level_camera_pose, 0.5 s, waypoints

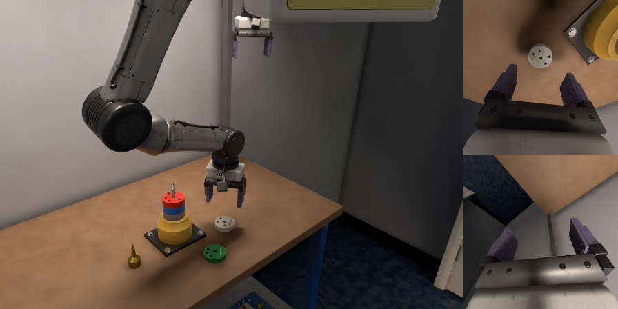R 64 209 1162, 0 100 0, -97 0 -24, 94. L -7 551 866, 0 100 0, -97 0 25, 78. Base. Camera 647, 1 43 90, 100 -2 0
R516552540500600500403500476094 L498638467500600500403500525078 B500500500

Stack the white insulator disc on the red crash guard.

L498654467500600500403500525078
